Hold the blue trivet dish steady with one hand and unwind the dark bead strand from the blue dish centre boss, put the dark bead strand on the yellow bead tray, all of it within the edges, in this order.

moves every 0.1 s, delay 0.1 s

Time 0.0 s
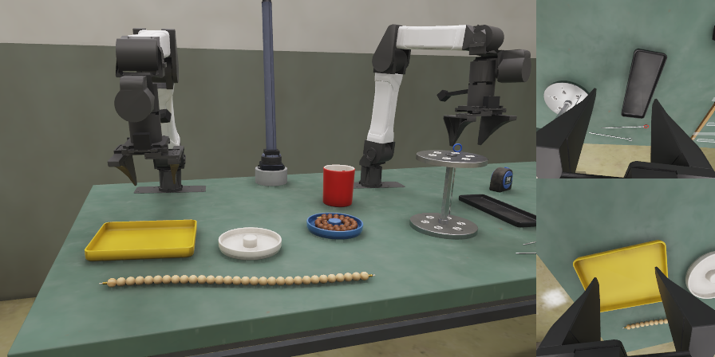C514 R442554456501600502599499513075 L624541513501600500599499514075

hold
R502499501 L498500500499500499500
R504499501499501500493 L495500500496501498493
R510499503498503500500 L487499500495502498500
R518498505497505501491 L477498501495505499491
R528496508496507500500 L464498500495509500500
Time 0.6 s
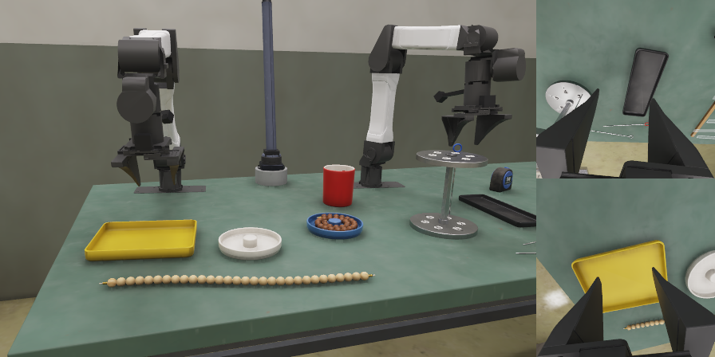C514 R444554456500600502599499511059 L622541513503600497599497512059

R537494509495509500491 L453500499494514501490
R545493512495511499500 L443501494492520502500
R553493514494513499491 L436502488491526503491
R559492515494514498500 L433505481492529504500
R563490513493514496492 L433509474494530505491
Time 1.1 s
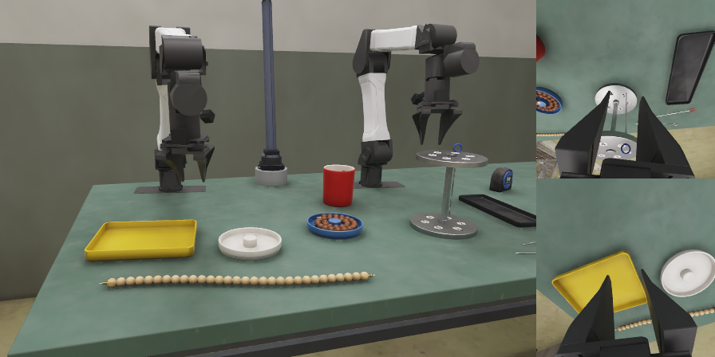C514 R465553461501600496600499494041 L598541510498599485598499481040

R564492512494514496500 L435509466494527506500
R563495512495514496491 L438506459492524506491
R563497513496515495500 L443506452492519507500
R563502513497515495500 L448506446491515507500
R562506514497516495500 L453510441491511508500
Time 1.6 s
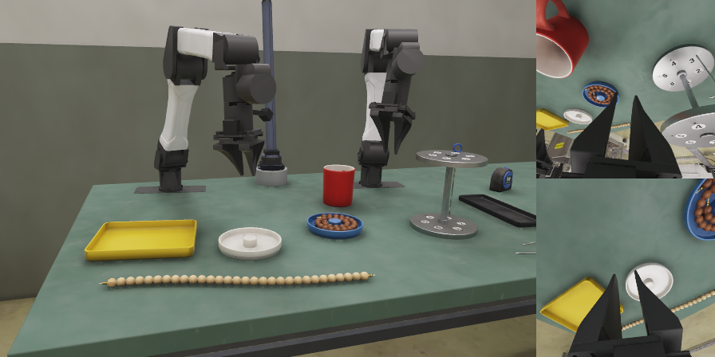C514 R494550468507599489595490471024 L571544492482596478582503443022

R562508514498517494500 L457515440492509508500
R559509514498516494500 L462520440493506508500
R556511511499515494497 L468524443493504508497
R547517509499513495497 L475528453495503507497
R538525508500511496500 L481533464497502505500
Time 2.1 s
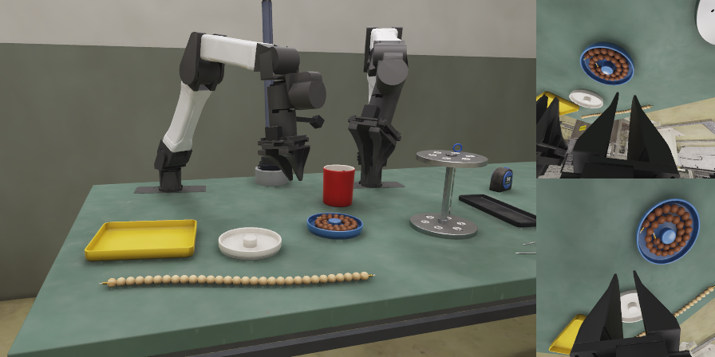C514 R520554475512598485584482448021 L554553466468590470575504434019

R527527505500508498500 L487533475499501504500
R516527503501506499500 L491529483499501503500
R508523502 L494523492
R504518501 L497518499501500501500
R502513500 L498514502
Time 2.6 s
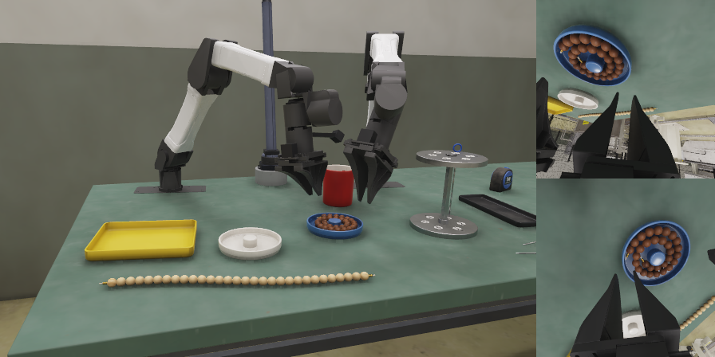C514 R530562476515597483577478440021 L550564457464587467573505432019

hold
L499508502
hold
R500508501500500502497
R500508499 L497506499502500500500
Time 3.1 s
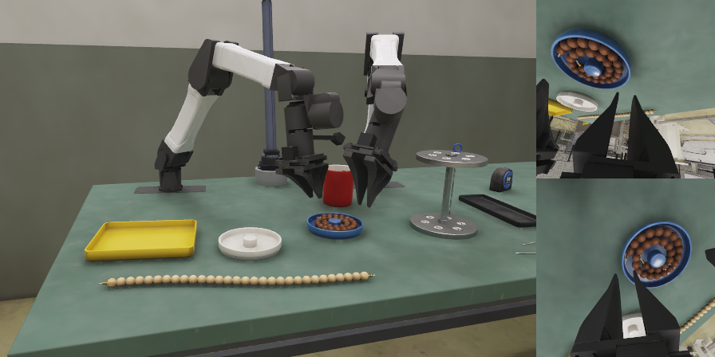C514 R530563476515597484577478440021 L550565457464587467574505432019

R499508495500500501500 L497505496
R499509491499500500500 L494507489501500499500
R501509488497499498500 L491510482
R501513486497500498500 L490517484501499499500
R500518489497500499500 L494525493502499499500
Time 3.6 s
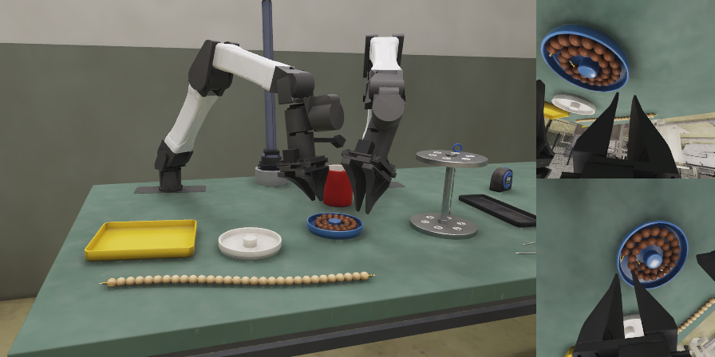C514 R531564473517597481577475441018 L549569453465588469573505432019

R501518492 L497527499
R501517495499500500500 L498526500501500500500
R500515496 L498523502
R498513497 L498519503
R498511498
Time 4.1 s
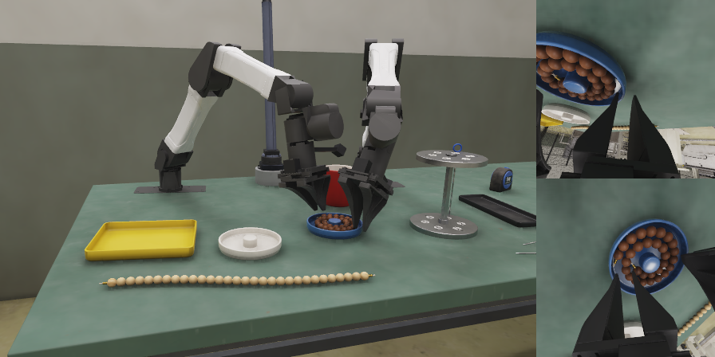C514 R532569471519596479576472442018 L548577452465588469574505432019

hold
L499508503
L499508503502500499488
hold
L499507503
L499507503502499500500
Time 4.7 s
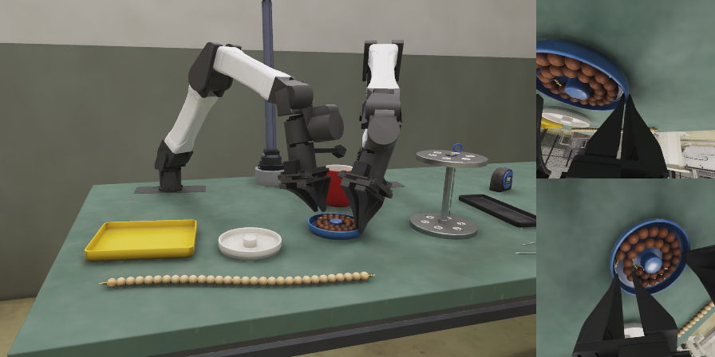C514 R532569471519596478576472442018 L547578452465589469573505432004

L499507503502499500497
hold
hold
hold
L499507503502500500508
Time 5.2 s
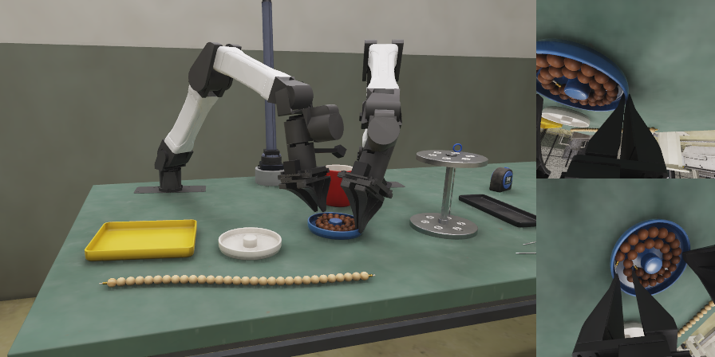C514 R532569471519596478576472442018 L547578452465589469574505433003

hold
hold
L499507503
hold
hold
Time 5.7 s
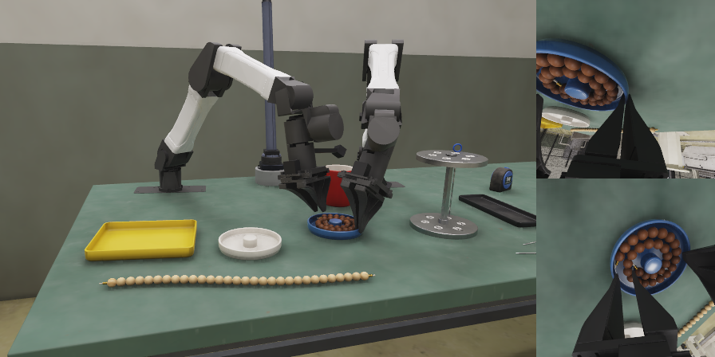C514 R532569471519596478576472442018 L547578452465589469574505433004

hold
hold
R497509498
R497509496
R496511494500500502500
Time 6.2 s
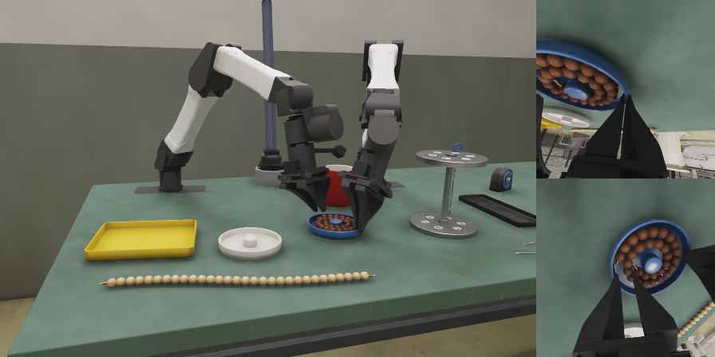C514 R532569471519596478576472442018 L547578452465589469574505433004

R497513494
R498514495499500501500
R498515496
R498517498
R497517499
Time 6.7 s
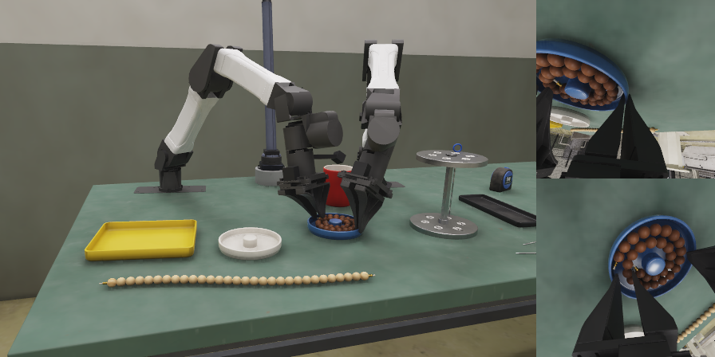C514 R532573469519596478576472442018 L547578452465589469574505433004

R496516499
R494512501499500501500
R492508502499500501500
R490510505500500501500
R489513507
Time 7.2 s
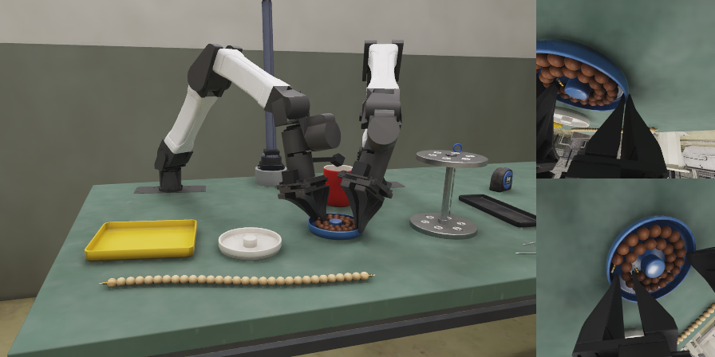C514 R532574469521595476575468442018 L547578452465589469574505433004

R489515505501500504500
R489519503503500506500
R490520502
R492521501
hold
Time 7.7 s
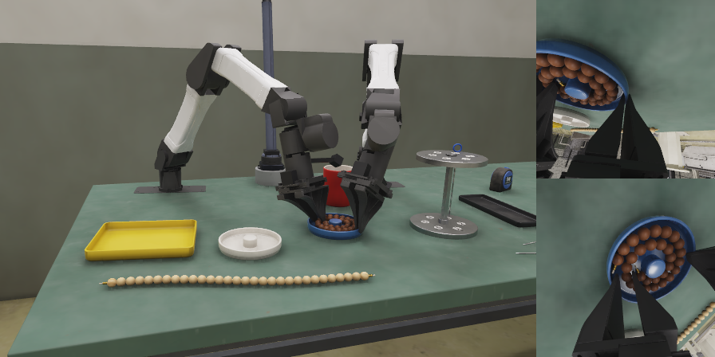C514 R532574469523594474575466443018 L547578452465589469574505433004

hold
R491520502503500506497
hold
R492520501503500506497
hold
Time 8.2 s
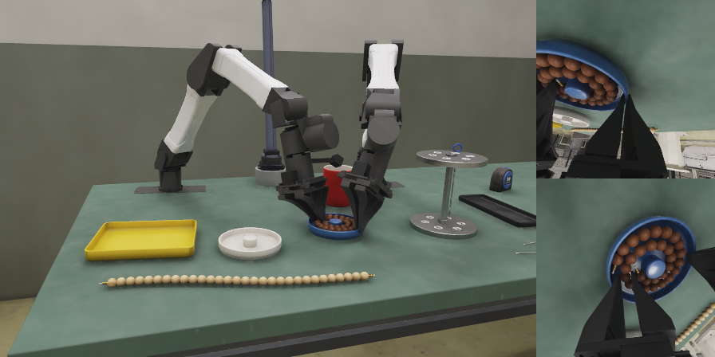C514 R532574469523594475575466443014 L547578452465589469574505433004

hold
hold
R492511502502500504500
R493502501501500503500
R493492501500500501500
R492481501499500500500
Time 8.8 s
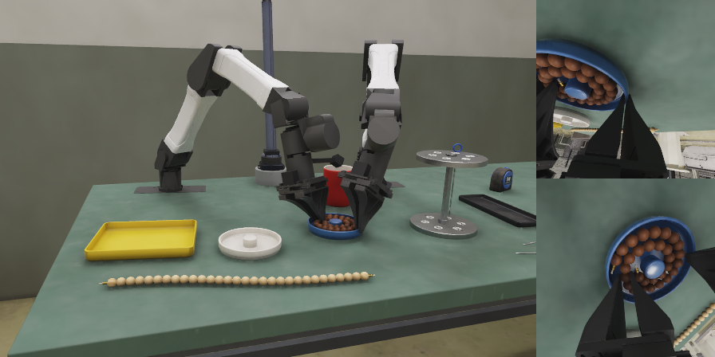C514 R532574469523594475575467443014 L547578452465589469574505433004

R492466501497500498500
R494451502496500496500
R496440502495500494500
R498434501494500493500
R499432500494499492500
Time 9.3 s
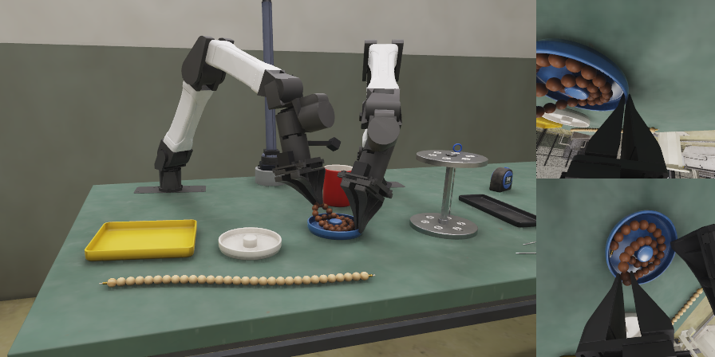C514 R530561469526592472573462444013 L547578452465589469574505433004

R498433499495500491500
R497434500496499491500
R496434500496499491500
R496436499496499491500
R497439500495499492500
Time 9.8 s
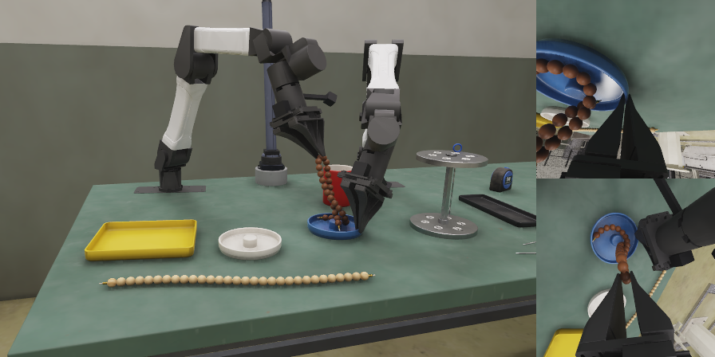C514 R530534468536587466569451447013 L547578452465589469574505433004

R496442500495497493500
R494445499494495495500
R488454496493494497500
R481466494493494501500
R469479494493495504500
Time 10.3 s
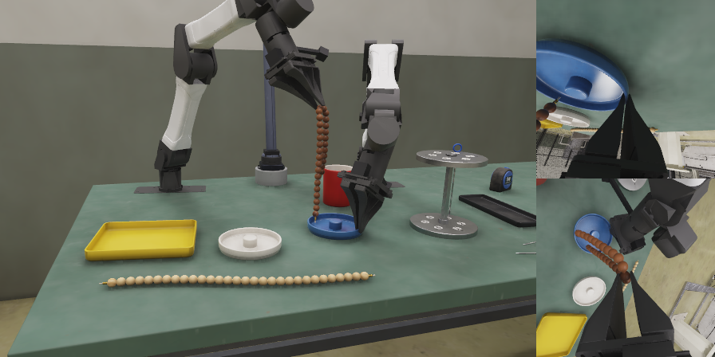C514 R527509468546579460566439456013 L547578452465589469574505433004

R460487493494496506500 L499507503502500500516
R450493490494497507500
R442493487494499508500
R434493487494502508500
R429493487494504508500 L499505503
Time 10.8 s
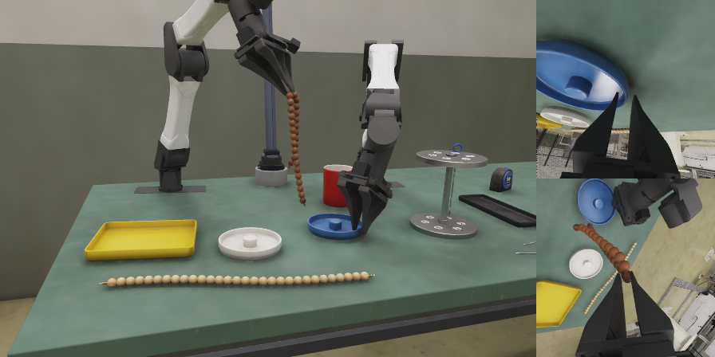C514 R509504462539580454574443465013 L547578452465589469574505433020

R426495486495505509500 L500496502500499500500
R427496484496506509500 L500485500499499500500
R431495483496506509500 L501474501
R435495484497506509500 L502464500498499500521
R444499486498504509500 L501454501
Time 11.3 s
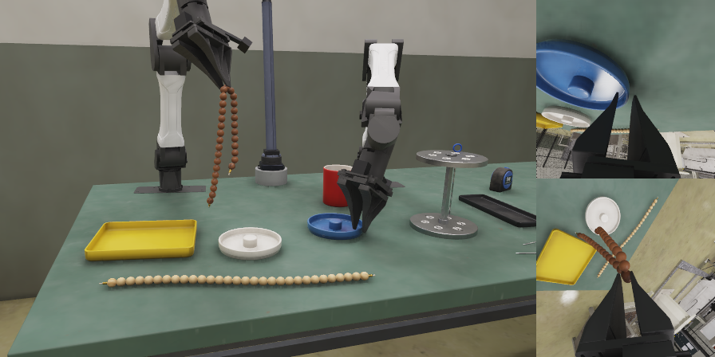C514 R476503454523581446579452462013 L548576453466589470574506433020

R452502486500503508500 L501449503496499501536
R461503487500502507500 L503449509
R469502489500502506500 L504453515498499501513
R478501492500502504500 L505462520500499500500
R485501494 L505470521
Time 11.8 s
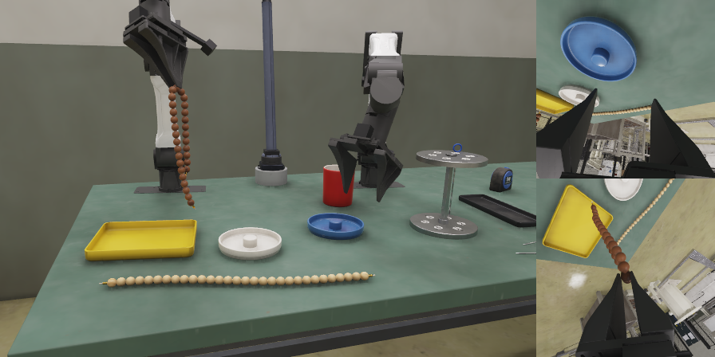C514 R455504448511582444582461459013 L549558457466588469574505433075

R491501496501501501500 L504479517500499500500
L502485511
L502492508
L502496506501499500500
hold
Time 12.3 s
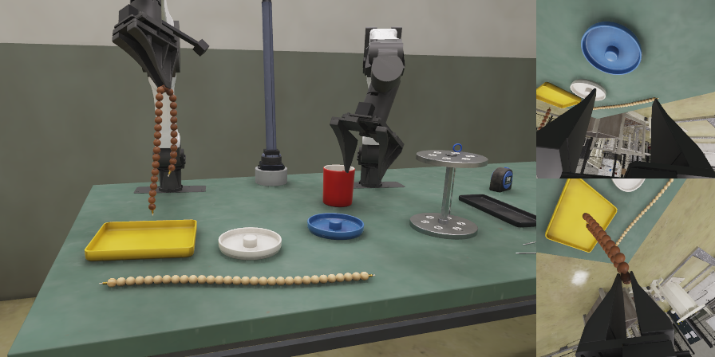C514 R451504447509582444582463457013 L550550462466588468574505433075

hold
hold
hold
hold
hold
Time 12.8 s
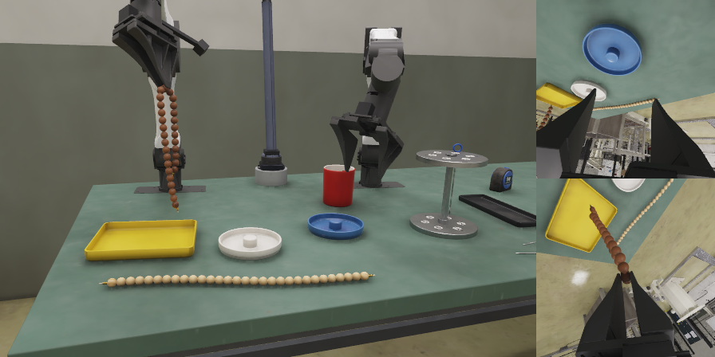C514 R451504447508582444582463457013 L550550463466589469574505433075

hold
hold
hold
hold
hold
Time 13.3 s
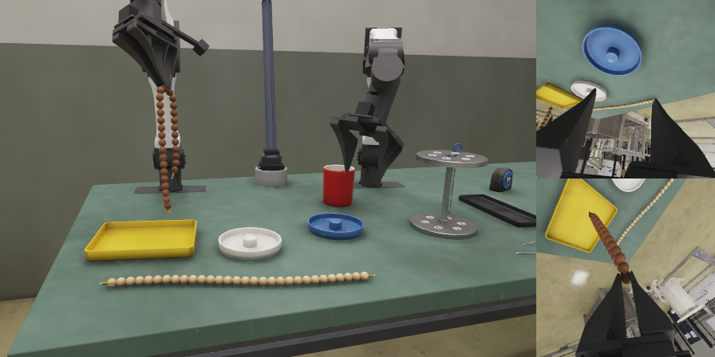C514 R451504447508582444582463457013 L550550463466589469574505433075

hold
hold
R499500501499500500500
R499502501
R498511501500501500500
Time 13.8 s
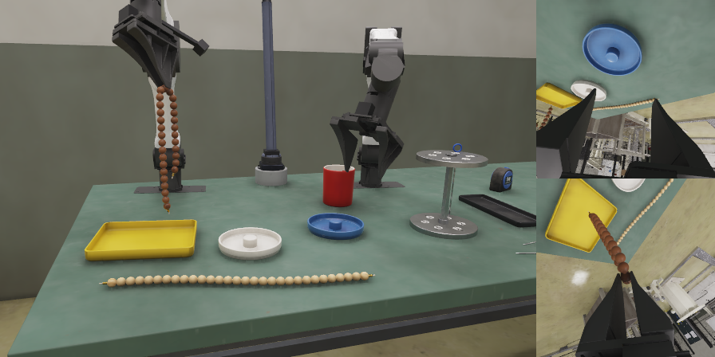C514 R451504447508582444582463457013 L550550463466589469574505433075

R497519500501501500500
R495526502502502500500
R492530503503504500500
R483534504503506500500
R473537503504509501500
